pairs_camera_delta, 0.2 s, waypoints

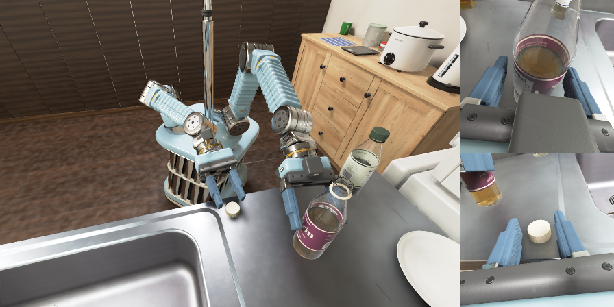R 0 103 499, 38 79 -49, -92 24 -32, 45. L 166 127 409, 10 90 -43, -99 5 -13, 78. Camera 1243, 5 -75 -66

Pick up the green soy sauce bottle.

R: position x=-4 y=-17 z=+1 rotation rx=+0.1 ry=-0.1 rz=+0.0 | L: position x=-3 y=-26 z=+13
